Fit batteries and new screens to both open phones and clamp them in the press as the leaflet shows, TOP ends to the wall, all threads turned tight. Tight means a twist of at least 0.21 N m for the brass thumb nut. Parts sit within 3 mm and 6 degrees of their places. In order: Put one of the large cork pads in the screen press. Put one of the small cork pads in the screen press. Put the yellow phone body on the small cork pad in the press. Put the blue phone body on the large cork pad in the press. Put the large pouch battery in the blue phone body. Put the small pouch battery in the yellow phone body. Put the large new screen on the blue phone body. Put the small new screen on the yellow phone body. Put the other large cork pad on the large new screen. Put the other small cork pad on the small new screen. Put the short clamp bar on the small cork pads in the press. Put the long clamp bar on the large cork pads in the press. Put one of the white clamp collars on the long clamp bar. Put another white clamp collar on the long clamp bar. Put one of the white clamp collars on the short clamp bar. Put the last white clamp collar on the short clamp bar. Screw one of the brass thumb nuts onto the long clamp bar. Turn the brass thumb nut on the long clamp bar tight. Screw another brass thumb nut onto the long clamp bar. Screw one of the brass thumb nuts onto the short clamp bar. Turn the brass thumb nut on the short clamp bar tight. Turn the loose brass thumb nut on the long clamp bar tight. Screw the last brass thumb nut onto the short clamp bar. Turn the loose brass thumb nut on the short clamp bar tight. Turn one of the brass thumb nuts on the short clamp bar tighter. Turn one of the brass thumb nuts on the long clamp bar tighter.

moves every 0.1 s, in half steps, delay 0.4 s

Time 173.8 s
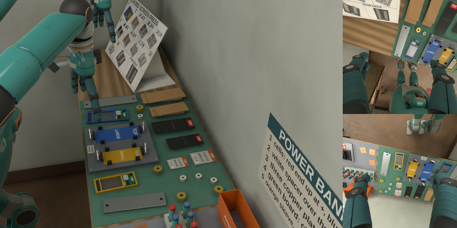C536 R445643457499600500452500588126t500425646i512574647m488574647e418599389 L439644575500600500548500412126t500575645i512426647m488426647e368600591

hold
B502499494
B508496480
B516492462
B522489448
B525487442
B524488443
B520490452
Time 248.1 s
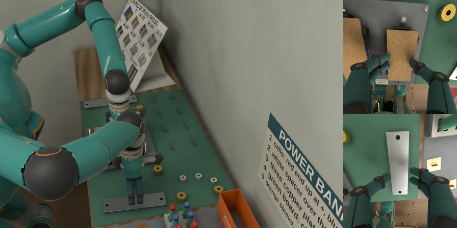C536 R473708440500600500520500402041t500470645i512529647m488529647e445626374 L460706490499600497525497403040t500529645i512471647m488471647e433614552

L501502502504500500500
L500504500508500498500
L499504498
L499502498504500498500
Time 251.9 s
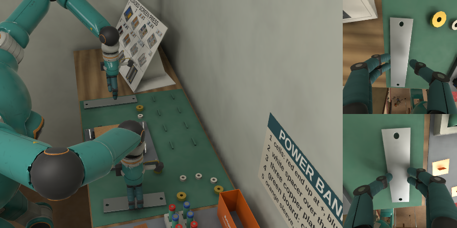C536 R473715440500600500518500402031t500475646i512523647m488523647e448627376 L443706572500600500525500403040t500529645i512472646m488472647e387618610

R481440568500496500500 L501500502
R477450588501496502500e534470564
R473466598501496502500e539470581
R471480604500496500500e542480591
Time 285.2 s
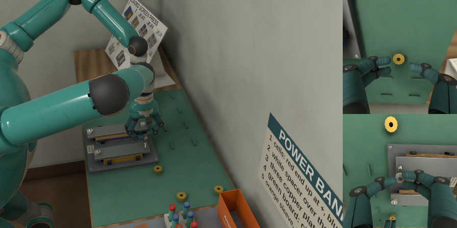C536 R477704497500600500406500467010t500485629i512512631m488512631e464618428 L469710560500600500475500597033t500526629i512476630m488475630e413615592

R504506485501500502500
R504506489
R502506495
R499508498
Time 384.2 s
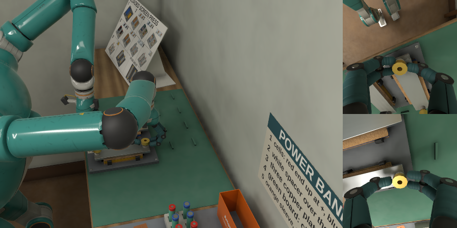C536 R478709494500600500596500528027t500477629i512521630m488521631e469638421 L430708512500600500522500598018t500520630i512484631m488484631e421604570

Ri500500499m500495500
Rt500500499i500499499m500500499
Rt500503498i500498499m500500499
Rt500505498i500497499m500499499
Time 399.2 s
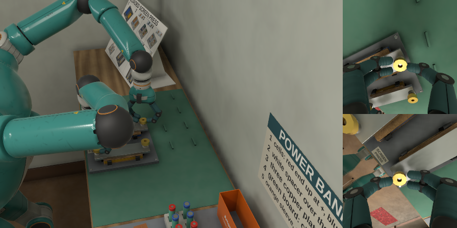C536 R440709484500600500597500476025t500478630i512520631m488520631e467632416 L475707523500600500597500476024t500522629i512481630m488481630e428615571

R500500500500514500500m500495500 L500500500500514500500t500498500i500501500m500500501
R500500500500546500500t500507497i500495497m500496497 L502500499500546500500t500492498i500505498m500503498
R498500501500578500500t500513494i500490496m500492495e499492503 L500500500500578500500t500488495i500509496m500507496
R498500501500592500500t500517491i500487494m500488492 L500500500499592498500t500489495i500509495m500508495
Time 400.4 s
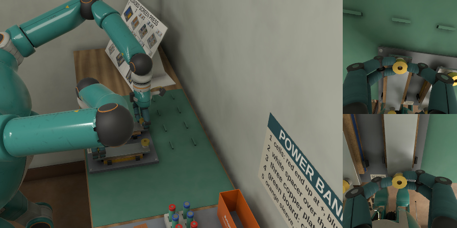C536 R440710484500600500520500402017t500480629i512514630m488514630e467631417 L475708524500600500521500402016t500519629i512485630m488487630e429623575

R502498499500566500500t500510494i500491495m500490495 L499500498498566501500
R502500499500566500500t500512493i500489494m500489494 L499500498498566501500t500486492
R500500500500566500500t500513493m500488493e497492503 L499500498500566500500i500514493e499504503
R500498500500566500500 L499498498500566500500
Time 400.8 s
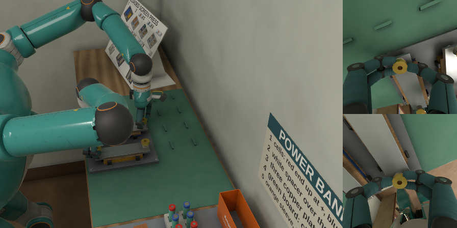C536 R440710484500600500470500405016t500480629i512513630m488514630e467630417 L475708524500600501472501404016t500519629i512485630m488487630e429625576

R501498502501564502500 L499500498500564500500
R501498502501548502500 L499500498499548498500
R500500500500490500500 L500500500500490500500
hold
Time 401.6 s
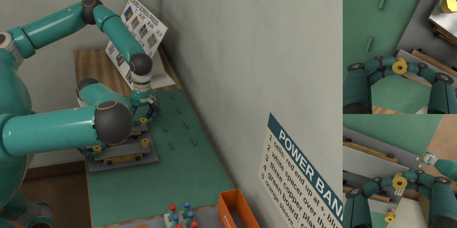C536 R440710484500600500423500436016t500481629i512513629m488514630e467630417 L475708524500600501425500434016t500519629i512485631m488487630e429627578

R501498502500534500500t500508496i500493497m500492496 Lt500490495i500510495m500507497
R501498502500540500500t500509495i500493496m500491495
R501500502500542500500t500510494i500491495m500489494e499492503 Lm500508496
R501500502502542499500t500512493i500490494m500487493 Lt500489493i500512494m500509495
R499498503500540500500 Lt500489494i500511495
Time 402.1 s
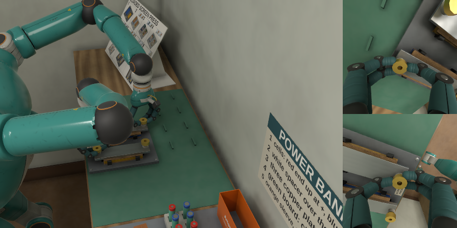C536 R440710484500600500416500446016t500480629i512513629m488515631e467630417 L475708524500600501424500435016t500519629i512485631m488487630e429627578

R501498502500532500500 Lt500490495m500508496
R500500500500488500500
hold
L500500500
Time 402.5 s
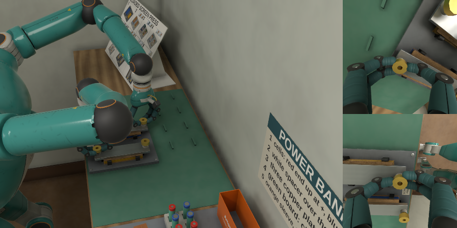C536 R440710484500600500404500473016t500481629i512512629m488515631e466629417 L475708524500600501424500435016t500519629i512485631m488487630e429627578

hold
hold
Rt500507497i500494497m500492497 Lt500494497i500506497m500504498
R500498500t500501500i500499500m500499500 L500498500t500499500i500501500m500501500
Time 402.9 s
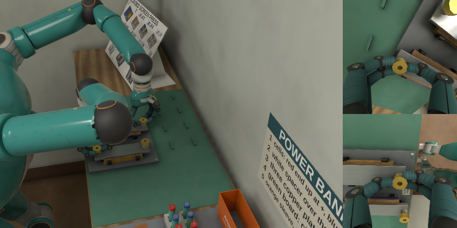C536 R440710484500600500405500468016t500481629i512512629m488515630e467629417 L475708524500600501424500435016t500519629i512485631m488487631e429627578

R500496500t500499500i500501500m500501500 L500496500t500501500i500499500m500499500
R500494500t500498500i500502500m500502500 L500494500t500503500i500498500m500498500
R500484500t500497499i500503499m500503499 L500486500t500504499i500497499m500497499
R501470497500498500500t500495500i500507499m500506499 L499474503500498500500t500505499i500494499m500492499
R509448487500496500500t500496500i500508500m500506499 L495456509500492500500t500503500m500491499
R519432474500492500500t500499500m500504500e478460453 L491442519500486500500t500500501m500494500
R534428454500484500500t500493500i500511501m500510500 L484434536500472500500t500507500i500491500m500490500
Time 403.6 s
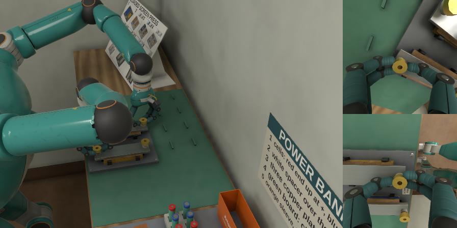C536 R440709484500600500405500468021t500478629i512515630m488518631e466628417 L475707524500600501424500435021t500522630i512482631m488485631e429627578

R547434434500478500500t500489506i500518511m500517510 L477438555500460500500t500511506i500483510m500484510
R559452422500476500500t500482515i500523517m500522516 L473450565500452500500t500518514i500478516m500478516
R563472416498474501500t500475515i500525514m500525514 L469464571501446502500t500525514i500476513m500476513e443472548
R557488423497474499500t500474509i500526506m500526506 L468480574501444502500t500526509i500474506m500474506e444480546
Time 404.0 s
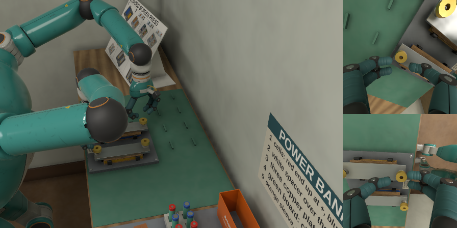C536 R443696480500600500407500463031t500474629i512522630m488523630e462621406 L473697527500600500430500428031t500525630i512477631m488477630e424621582

R550496435499478498500t500471503i500526501m500526501 L468488574500444500500t500528504i500473502m500473502e444488546
R536500455499484498500t500482502i500516501m500516501 L471496566500452500500t500520501i500483501m500483501
R522500472499490498500t500487500i500511500m500511500 L477500555501460502500t500513500i500489500m500489500
R509502487 L484502538501472502500
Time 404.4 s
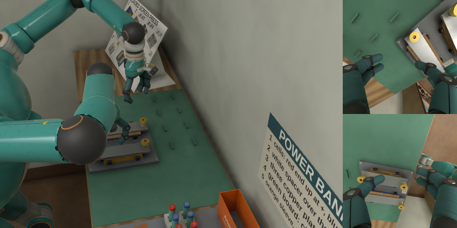C536 R456687463500600501416500446083t500451644i512550646m488551646e453622386 L467686542500600500462500407081t500549644i512451646m488451646e411615593

L490500522500484500500
R500500500 L495500509
L499500503500498500500
hold
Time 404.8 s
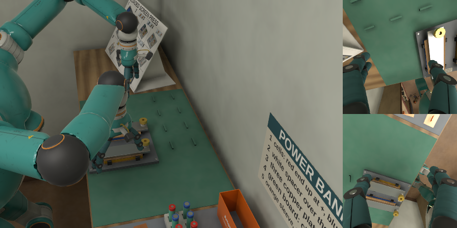C536 R463687454500600501422501438126t500426646i512573647m488573647e449624379 L461686555500600500496500400126t500574646i512427647m488427647e402615600

hold
hold
hold
hold
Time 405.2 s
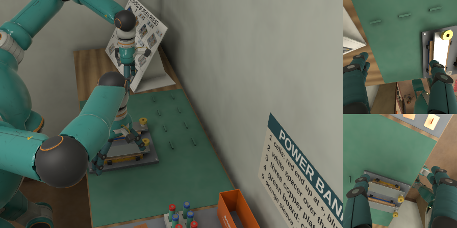C536 R463687454501600500422501438126t500425646i512574647m488574647e449624380 L460686557500600500501500400126t500575646i512426647m488426647e401615601

hold
hold
hold
hold
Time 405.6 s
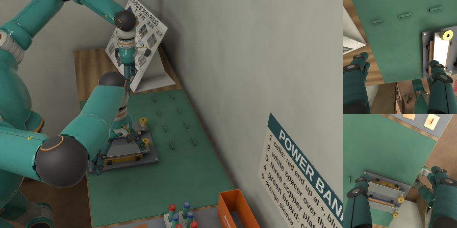C536 R463687454501600500422501438126t500425646i512574647m488574647e449624380 L460686557500600500501500400126t500575646i512426647m488426647e401615601

hold
hold
hold
hold
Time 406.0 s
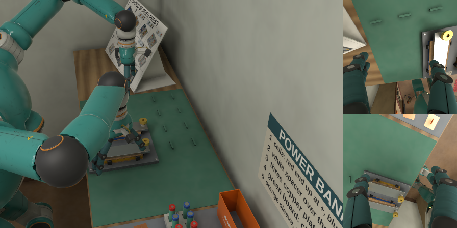C536 R463687454501600500422501438126t500425646i512574647m488574647e449624380 L460686557500600500501500400126t500575646i512426647m488426647e401615601

done
